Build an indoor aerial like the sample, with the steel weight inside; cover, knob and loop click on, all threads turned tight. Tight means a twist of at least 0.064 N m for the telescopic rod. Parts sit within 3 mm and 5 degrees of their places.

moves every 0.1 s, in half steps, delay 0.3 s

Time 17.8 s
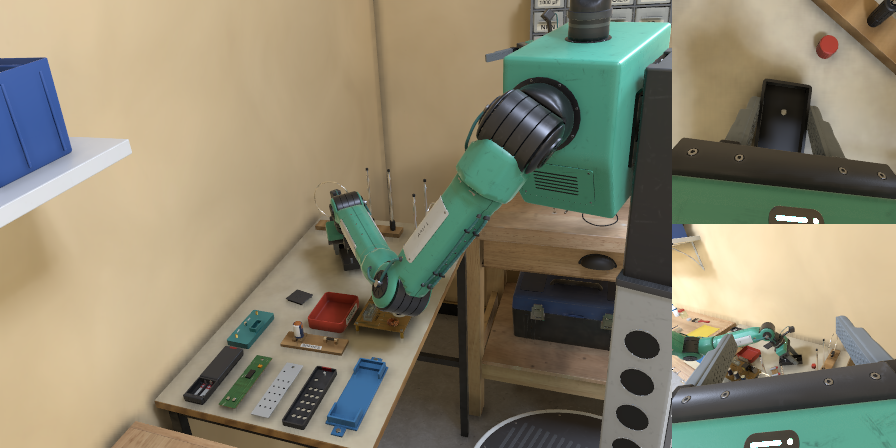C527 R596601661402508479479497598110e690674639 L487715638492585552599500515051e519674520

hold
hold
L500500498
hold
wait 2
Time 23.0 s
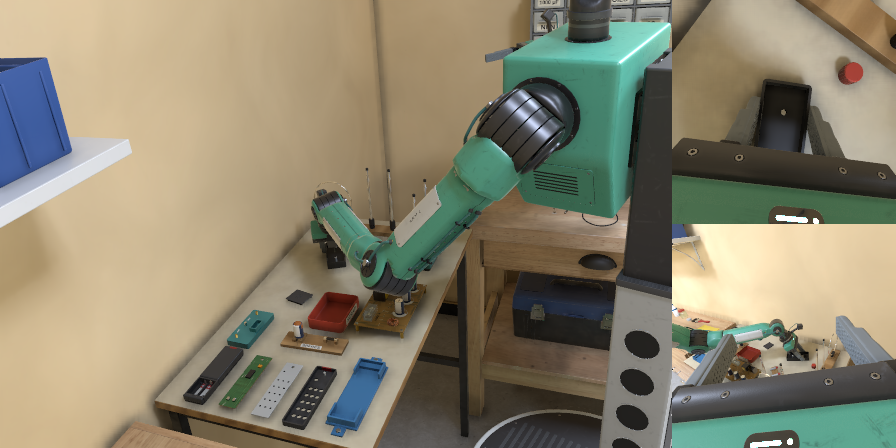C527 R596601661402508479479497598110e690674639 L477717645497585552600499506051e514668530

hold
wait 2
R499506522506498492500 L500476496500500502500
R494520546513494483497 L500450492
R477552549519490475500 L501424476500498500500
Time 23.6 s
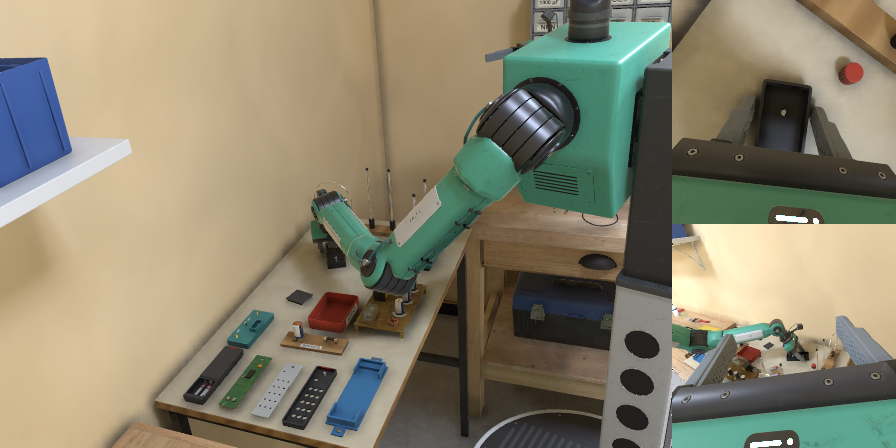C527 R596601661402508479479497598110e690674639 L477717645497585552600499506062e514668531

R460584534524488469500 L502414456500496500500
R449600511524486467500 L502426426502492500500
R446606493524486469497 L501448400502488500500e497516412
R445610485522484471500 L502470386502486498500
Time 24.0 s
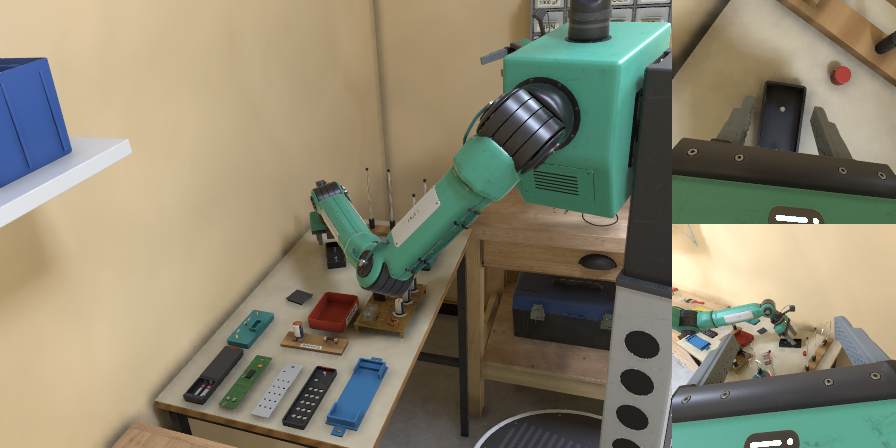C527 R593607669405521476474491596107e692669647 L477708644496585552600500507062e511667527

R445610485520484471500 L502480382502486498500
R445610485517482473500 L502488382502488500500
R445610485517480473497e464490538 L502492382502488500500
R447608485517480473500e450496537 L504496386502486498500
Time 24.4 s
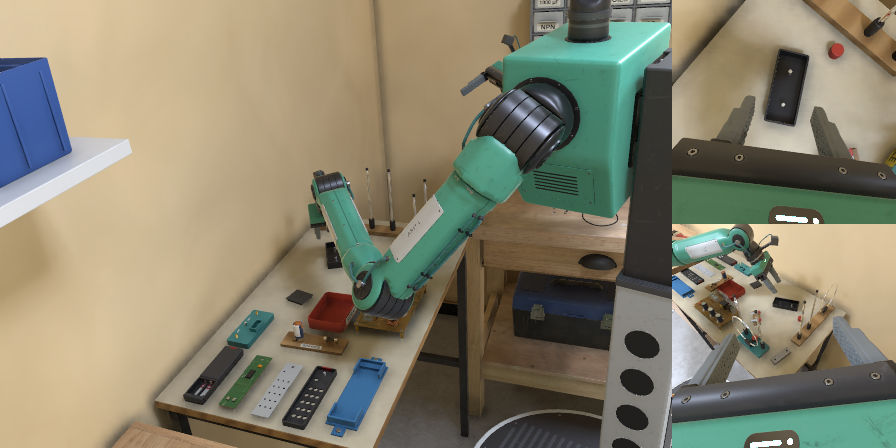C527 R582631669416546471460483590104e693663654 L478696624492585552599501515062e510669509

R447606483515480475500e440502535 L504498396502488498500
R447606483513478475500e430510528 L502500418500492500500
R447606485511476475497e421514522 L501500440500494500500
R447604487511476475500e415516515 L500500470500496500500
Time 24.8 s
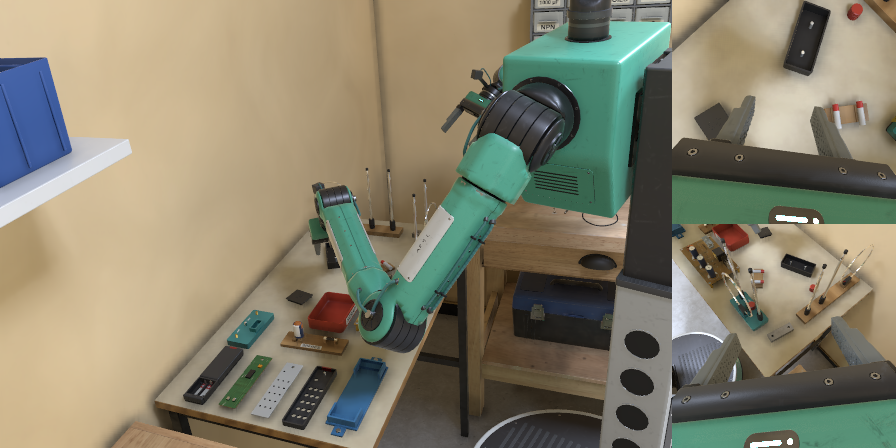C527 R570655667432565467444482581101e687661662 L478693600486584553597501524062e513669484

R447604485509476476500e411518509 L501500490
R449600487509476476500e412516505
R455590488507478478500e416512502
R466570490505482484500e430508498
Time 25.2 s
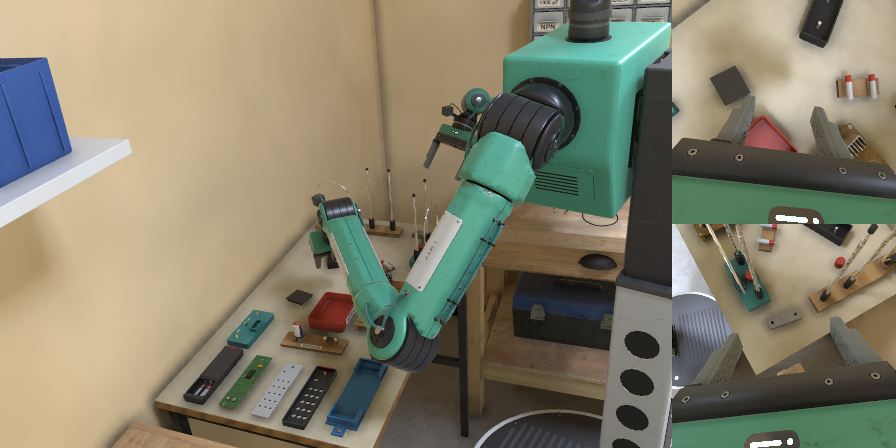C527 R560676664449578463429487570098e671664667 L479693587484584552596501529062e516667471

R476548493503486488497e450506497
R490524495502494494497
hold
hold
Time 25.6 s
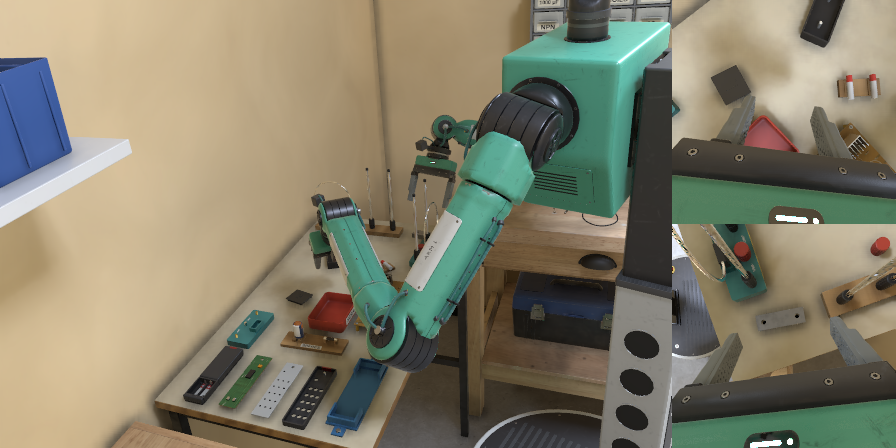C527 R548699661472587460416498554098e653666667 L478694586484584552596501529062e516667471

hold
R500498500500500500500
hold
hold
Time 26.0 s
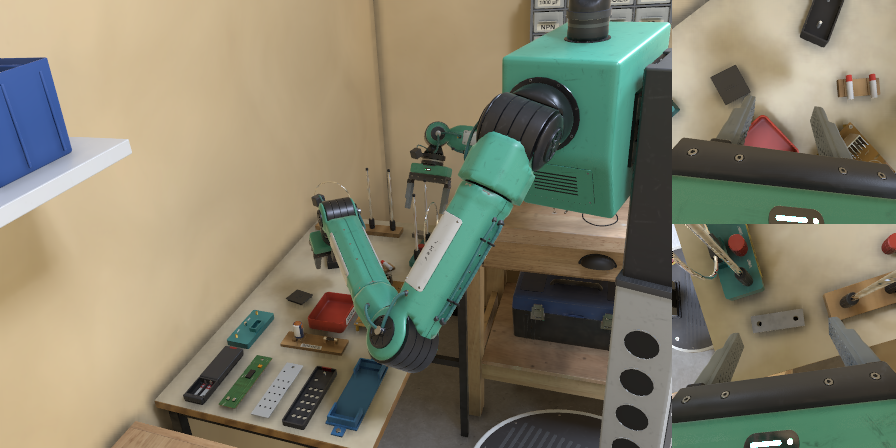C527 R547702661476588460414500552095e650667667 L479693586484584552596501529062e516667471

hold
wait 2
R502498498
R504496498
hold
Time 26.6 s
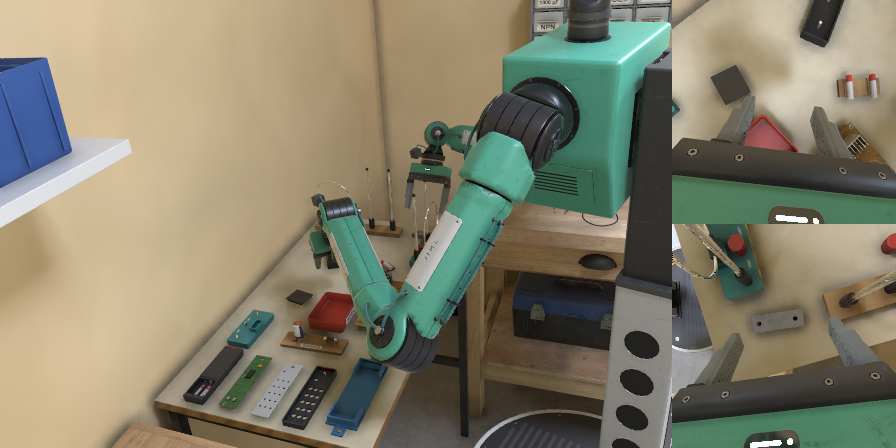C527 R547702661476588460414500551095e650667667 L478693586484584552596501529062e516667471

hold
hold
Re499488514
Re506464538
R500498498e507446554
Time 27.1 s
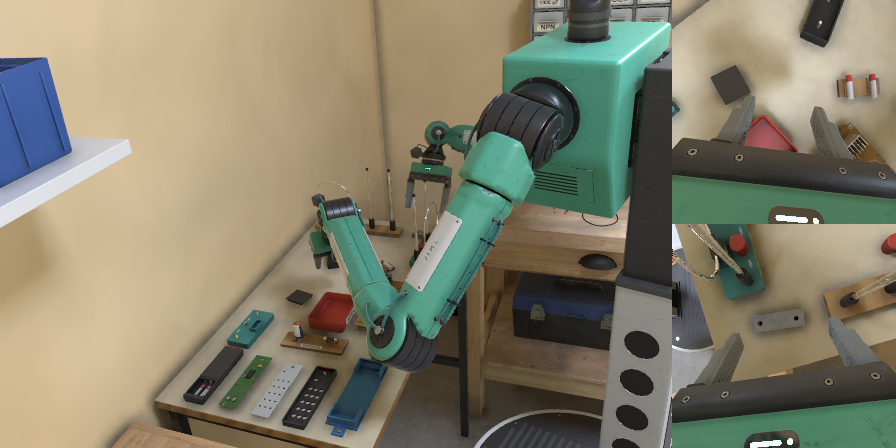C527 R547702661476588460414500552095e650667667 L479693586484584552596501529062e516667471

Re507440556
Re503440552
R504498498e499440548
Re496440544
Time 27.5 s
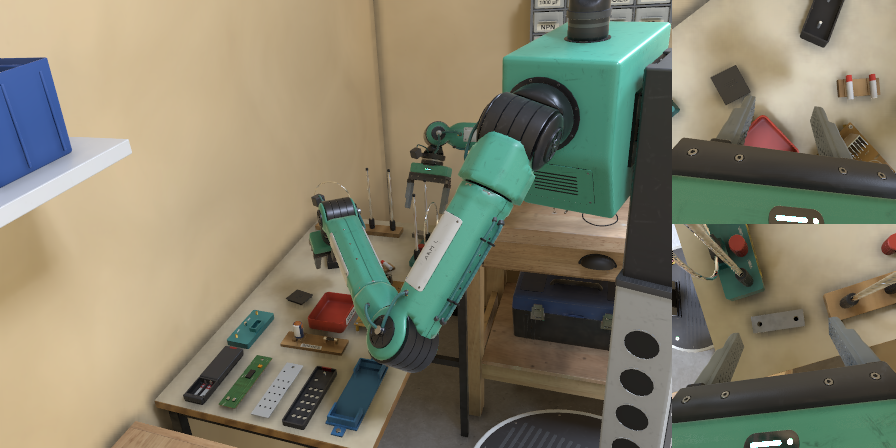C527 R547702661476588460414500552095e652660674 L478693586484584552596501529062e516667471

Re492442540
Re488442535
R502498500500498500500e486442533
Re482444529
